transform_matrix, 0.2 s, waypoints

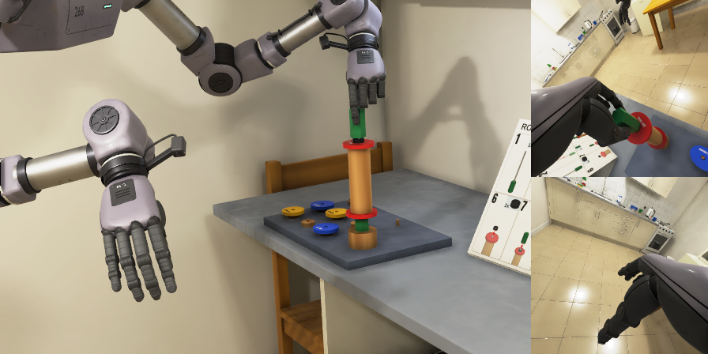R 308 -393 229, 24 -2 -97, 28 -96 9, 96, tips 15 -12 123, 26 105 124, 5 106 125, -16 106 122, -40 102 103. L 486 349 298, 1 0 -100, -13 99 0, 12, tips 14 -27 124, 22 -64 125, 5 -43 64, -12 -41 57, -27 -39 52. Base. Camera 702 -1441 623, -22 95 -24, 97 21 -7
right matrix: 0.931 0.278 0.239 0.308 0.291 -0.957 -0.021 -0.393 0.222 0.089 -0.971 0.229; gripper: 0.096; thumb: 0.015 -0.012 0.123; index: 0.026 0.105 0.124; middle: 0.005 0.106 0.125; ring: -0.016 0.106 0.122; little: -0.040 0.102 0.103
left matrix: -0.992 -0.125 0.009 0.486 -0.125 0.992 -0.003 0.349 -0.009 -0.004 -1.000 0.298; gripper: 0.012; thumb: 0.014 -0.027 0.124; index: 0.022 -0.064 0.125; middle: 0.005 -0.043 0.064; ring: -0.012 -0.041 0.057; little: -0.027 -0.039 0.052
base: 0.000 0.000 0.000

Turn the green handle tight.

right matrix: 0.931 0.278 0.238 0.307 0.291 -0.957 -0.020 -0.393 0.222 0.088 -0.971 0.229
left matrix: -1.000 0.031 0.000 0.486 0.031 1.000 -0.003 0.348 0.000 -0.003 -1.000 0.298; gripper: 0.000; thumb: 0.016 -0.040 0.121; index: 0.021 -0.052 0.121; middle: 0.005 -0.045 0.063; ring: -0.012 -0.042 0.056; little: -0.027 -0.040 0.051
